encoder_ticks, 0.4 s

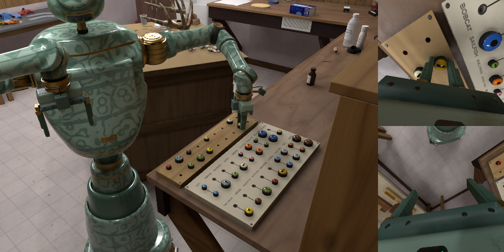R joints 115 38 -85 127 -105 116 -128, 324 -126 236, 0 0 -100, 0 100 0, 110. L joints 89 105 -104 116 -122 85 60, 273 519 14, 0 -1 -100, 95 -30 1, 30. Torso joints 379. Base. Camera 1139 -138 699, -76 36 -54, 45 89 -3
3361,2486,1081,3492,852,3363,587,110,3066,3238,862,3368,664,3012,2734,30,379,0,0,2048

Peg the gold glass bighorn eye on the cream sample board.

3361,2486,1081,3493,852,3363,587,110,3064,3244,885,3373,664,3037,2710,0,379,0,0,2048
